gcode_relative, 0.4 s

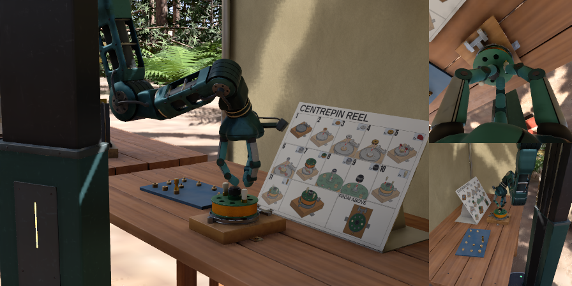R 97 -362 126, 0 -4 -100, -100 6 0, 19, tips 0 -17 151, 17 10 152, -14 8 152. Base. Camera -1225 -934 477, 88 43 -18, 44 -90 1

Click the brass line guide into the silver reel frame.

G91 G1 X62.2 Y55.9 Z6.8 A-8.8 B-1.1 C11.8 S32.4
M100 (thumb) 0.0 -2.0 0.6
M100 (index) 1.3 0.4 0.4
M100 (middle) -2.7 1.1 0.8
